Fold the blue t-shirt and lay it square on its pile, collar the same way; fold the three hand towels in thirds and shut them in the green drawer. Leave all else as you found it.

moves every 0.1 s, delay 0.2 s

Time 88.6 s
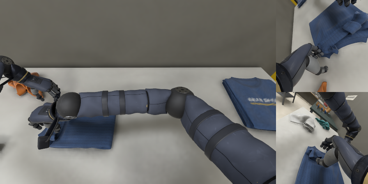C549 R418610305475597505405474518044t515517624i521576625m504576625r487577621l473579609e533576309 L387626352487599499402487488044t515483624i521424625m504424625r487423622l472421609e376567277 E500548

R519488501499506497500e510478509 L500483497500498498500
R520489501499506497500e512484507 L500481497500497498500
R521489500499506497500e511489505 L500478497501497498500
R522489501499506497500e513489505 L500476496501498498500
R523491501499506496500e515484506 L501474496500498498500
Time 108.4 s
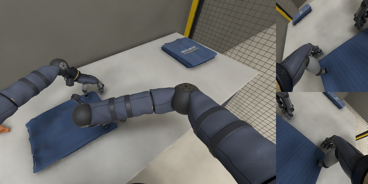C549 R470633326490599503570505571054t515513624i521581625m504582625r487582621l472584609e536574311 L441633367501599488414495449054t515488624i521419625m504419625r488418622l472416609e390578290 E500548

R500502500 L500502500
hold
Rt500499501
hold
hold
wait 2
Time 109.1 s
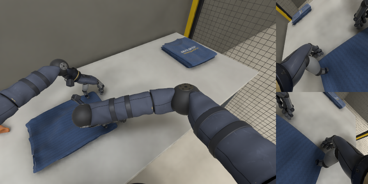C548 R470633326490599503570505571054t515512625i521581625m504582625r487582621l472584609e536574311 L441634367501599488414494449054t515488624i521419625m504419625r488418622l472416609e390578290 E500548

L500501500
R500501500 L500502500
hold
R500502500 L500502500
Rt500499499
hold
L500502499
hold
Lt501499500
hold
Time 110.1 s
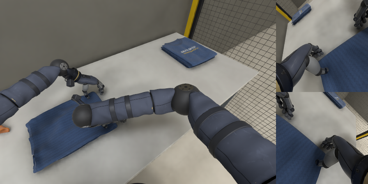C548 R470634326489599503570505571055t515512624i521581625m504582625r487582621l472584609e536574311 L441634367500599488414494449054t514488624i521419625m504419625r488418622l472416609e390578290 E500548

Rt500504500i500496500m500496500r500496500l500496500 Lt501495500i500504500m500504500r500504500l500506500
R498501499t500505500i500495500r500495500l500495500 L498502499i500505500m500505500r500505500l500507500
R497501499t500505500i500495500m500495500r500495500l500495500 L497502498i500505500m500505500r500505500l500507500
R497500499500500500500t500504500i500495500m500496500r500495500l500495500 L497502498t500495500i500505500m500505500r500505500l500506500
R498501499t500504500i500496500m500496500r500495500l500495500 L498502498t500496500i500505500m500505500r500505500l500506500
R498501498t500504500i500496500m500496500r500495500l500495500 L498502498t500496500i500505500m500505500r500505500l500506500
R497501498i500496500m500496500r500495500l500495500 L497502498t501496500i500505500m500505500r500505500l500506500
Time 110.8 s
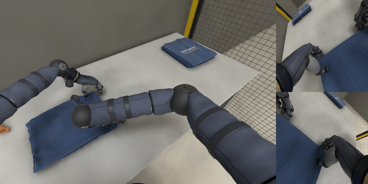C548 R469634325489599503570505572044t515516624i521575625m504576625r488577622l472578609e536575311 L440634366500599488414494449044t515484624i521425625m504424625r488423622l472424609e389578289 E500548

R497501499t500504500i500496500m500496500r500495500l500495500 L497502498t501496500i500505500m500505500r500505500l500505500
R497501499i500496500m500496500r500495500l500495500 L497503498t501496500i500505500m500505500r500505500l500505500
R497501498t501503500i500496500m500496500r500495500l501495500 L497503497t501496500i500506500m500505500r500505500l500505500
R496502498t501503500i500496500m500496500r500495500l501495500 L497503497t500496500i500506500m500505500r500505500l500505500
R496502498t501503500i500495500m500496500r500495500l500495500 L496503497t500496500i500506500m500505500r500505500l500504500
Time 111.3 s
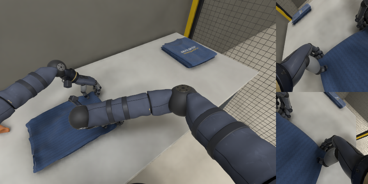C548 R468634324489599503570505571033t514522624i521570625m504570625r488568622l472570609e534575310 L438634365501599488414495449031t515479624i521432626m504432625r488431622l472433609e388578288 E500548

R497501498t500503501i500495500m500496500r500495500l500495500 Lt501495500i500506500m500505500r500505500l500504500
R498502499t500503501i500495500m500496500r500495500l500495500 L498503499i500507500m500505500r500505500l500504500
Rt500503501i500495500m500496500r500495500l500495500 L499503499t501496500i500507499m500506499r500505500l500504500
R500502500t500505500i500494500m500496500r500495500l500495500 Lt500495500i500508499m500506499r500505500l501504500
Rt500506500i500494500m500496500r500495500l500495500 Lt500494500i500508499m500506499r500505500l501505500
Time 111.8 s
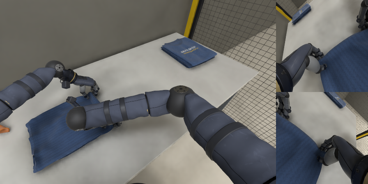C548 R466634323489599503570505571022t515527624i521563626m504564625r488560622l472561609e533575310 L437634365501599488414495449018t515473624i521441626m504440626r488440622l472441609e387578287 E500548

Rt500506500i500494500m500495500r500495500l500495500 Lt500496500r500505500
Rt500507499i500493499m500495500r500494500l500495500 Lt501498500i500508499m500506500r500506500l500504500
Rt500502499i500492499m500495500r500494500l500495500 Li500508498r500506500l500504500
Ri500491499m500494500r500494499l500495500 L499504500m500506499r500506499l500504500
Ri500492499m500494500r500495499 Lm500507499r500506499l500503500
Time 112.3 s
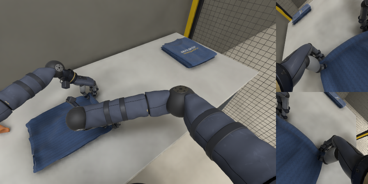C548 R466633323489599503570506571014t515529625i521558626m504558626r487554622l472554609e533575310 L437634364501599489414495449013t515473625i521446626m504444626r488446622l473447609e387578287 E500548

Ri500491498m500494500 Lt500491499i499503499m500502499
Ri500496499m500493499 Lt500486497i499505498m500503498
Rt500505500i499496499m500497499 Lt501481496i499508497m500504497
R499500500t501517496i498490496m500495497 L498501499t502472491i498513494m500507496
R499496499t503531490i498483493m501492495 L498497499t504462484i497520491m501510495
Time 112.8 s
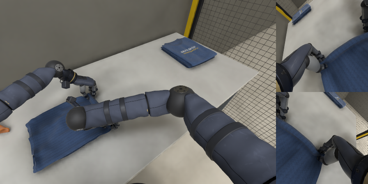C548 R466633323489599503570505571011t515526625i522552626m504552627r487548621l472549609e533575310 L437634365501599488414495449009t516473625i521449626m504448626r487452622l472451609e387578287 E500548

R498490498t505542481i497477488m501488493 L497491499t504460480i498523489m501511494
R497484498t505539481i499476488 L497485499i499524488m501511494
R497481498t505539481m501488494 L497481499t504461480i497524488m501512494
R498481498 L496480499t504461480
R498481498t505539480m501487493 L497480498499499499500t504461480i497525487
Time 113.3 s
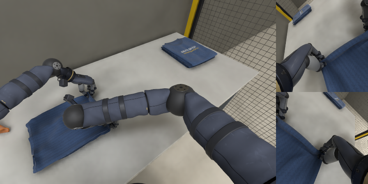C549 R466629322489599503570505571003t515533624i521550626m504551625r487547621l472549609e532573310 L436630364501599488414495449001t516466624i521449626m504450625r487452622l472451609e386576286 E500548

R498481498500500499500i497475487 L497481499t504460480m503512494
R498484498e496487502 L497484499
R498489498t505540480m503487493e497487502 L498488499
R499493499 L499493499
L500497500
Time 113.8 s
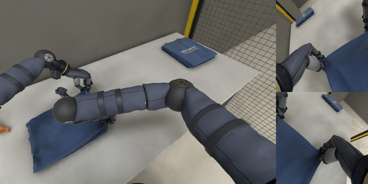C549 R465619321490599503570505571003t515533624i522551626m502550626r487547621l472549609e531568311 L434620363502599488414495448001t517466624i522449626m507450626r487453622l472451609e384573285 E500548

hold
hold
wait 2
R501499500 L500499500
R501496500e500496500 L500495500e500493500
R500491500e500491500 L500491500e500488500
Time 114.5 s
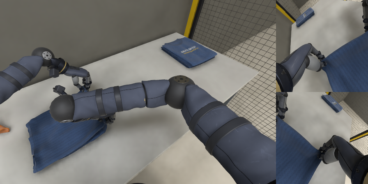C549 R464618321490599503570505571003t515533624i522551626m502550626r487547621l472549609e530566311 L434618363502599487414495449001t517466624i522449626m508450626r487453622l472451609e384572285 E500548

R500487499e500487500 L500487500e500486500
R500483499e500483500 L501483499e500484500
R500479500e500479500 L501478500e500479500
R501476500e500477500 L500476500e500477500
R501473499e500476501 L500473500e500476501
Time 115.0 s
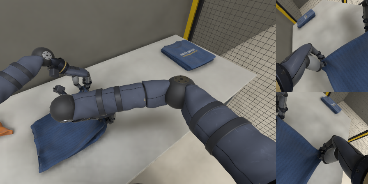C549 R464617321490599503570505571003t515533624i522551626m502550626r487547621l472549609e530568311 L434618363502599487414495449001t517466624i522449626m508450626r487453622l472451609e384573285 E500548

R500474499e500477501 L500474500e500478501
R500479500e500480500 L500479500e500480500
R500479500e500480500 L500480500e500480500
R500480500e500480500 L500480500e500480500
R500481500e500481500 L500481500e500480500
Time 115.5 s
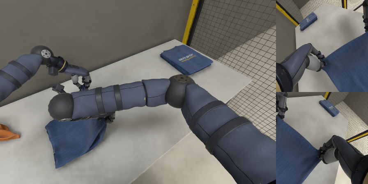C549 R464616321490599503570505572003t515533624i522551626m502550626r487547621l472549609e530567311 L434616363502599487414495449001t517466624i522449626m508450626r487453622l472451609e383572286 E500548

R501481500e501481500 L501480500e500480500
R501480500e501480500 L500480500e500480500
R501479500e500479500 L500479500e500480500
R500480500e500480500 L500480499e500480500
R500481499e500480500 L501480499e500480500
